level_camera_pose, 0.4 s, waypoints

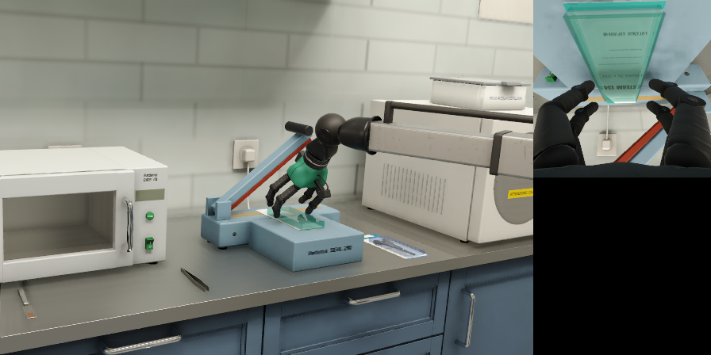R 80 380 1572, -30 83 47, -84 0 -54, 76, tips 18 -46 147, 18 46 147, -18 46 147, -18 -46 147. Camera 486, 1 20 98, 100 -6 0
R520595643470583547416500446076t500500500i500500500m500500500r500500500

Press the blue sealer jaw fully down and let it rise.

R520580643470583547416500446076i500501500
